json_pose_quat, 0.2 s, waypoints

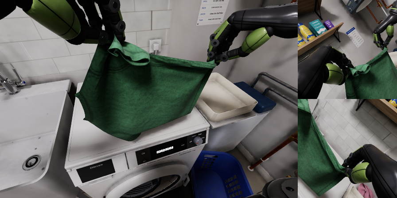R 319 -263 1186, 36 19 -91, 81 41 41, 0, tips 13 49 121, 23 55 125, 3 58 125, -13 50 122, -28 52 109. L 299 -35 1259, 43 -47 -77, -51 57 -64, 0, tips 14 -50 120, 24 -56 125, 4 -57 126, -13 -50 122, -28 -52 109. Base. Head -18 42. Camera 99 -27 1317, 71 -23 -67, -31 -95 0
{"right": {"position": [0.319, -0.263, 1.186], "rotation": [0.106, 0.512, 0.833, 0.181], "gripper": 0.000, "thumb": [0.013, 0.049, 0.121], "index": [0.023, 0.055, 0.125], "middle": [0.003, 0.058, 0.125], "ring": [-0.013, 0.050, 0.122], "little": [-0.028, 0.052, 0.109]}, "left": {"position": [0.299, -0.035, 1.259], "rotation": [0.124, -0.336, 0.878, -0.317], "gripper": 0.000, "thumb": [0.014, -0.050, 0.120], "index": [0.024, -0.056, 0.125], "middle": [0.004, -0.057, 0.126], "ring": [-0.013, -0.050, 0.122], "little": [-0.028, -0.052, 0.109]}, "base": [0.000, 0.000, 0.000], "head": [-0.315, 0.732]}

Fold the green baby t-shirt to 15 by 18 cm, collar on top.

{"right": {"position": [0.299, -0.266, 1.177], "rotation": [0.103, 0.509, 0.837, 0.172], "thumb": [0.020, 0.077, 0.103], "index": [0.019, 0.035, 0.115], "middle": [0.005, 0.045, 0.120]}, "left": {"position": [0.279, -0.038, 1.250], "rotation": [0.120, -0.337, 0.881, -0.309], "thumb": [0.020, -0.077, 0.103], "index": [0.019, -0.035, 0.115], "middle": [0.004, -0.044, 0.120], "ring": [-0.013, -0.051, 0.122]}}
